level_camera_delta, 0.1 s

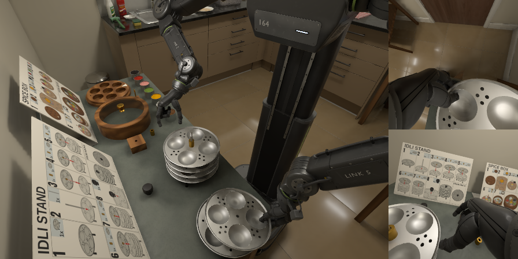R -98 491 589, 8 88 -47, -97 -5 -24, 39, tips 12 4 105, 13 74 105, 5 37 62, -9 34 55, -18 33 50. L 181 605 289, -72 70 4, -69 -72 5, 0, tips 13 -38 103, 19 -48 104, 5 -48 106, -9 -36 47, -18 -35 43. Base. Camera 632, -2 67 75, 100 2 0

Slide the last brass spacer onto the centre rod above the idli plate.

R484513531496541500501t500500499i499500500m500500500r500500499l501500499 L500500500500500500501t502477487i499513495m499520486r500500500l500500500 B500500500
